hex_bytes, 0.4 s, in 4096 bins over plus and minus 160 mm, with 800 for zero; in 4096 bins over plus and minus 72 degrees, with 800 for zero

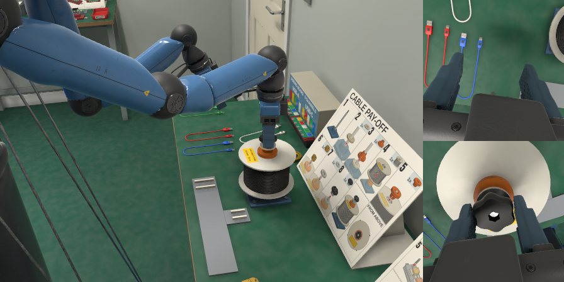R 129 633 982, 0 100 0, -8 0 -100, 47. L -1 610 1178, 41 91 6, 14 0 -99, 70. Base. Camera 1630, -2 54 84, 100 4 0

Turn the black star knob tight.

7F380C8028027FEAA98B1800800800800800800423800800800
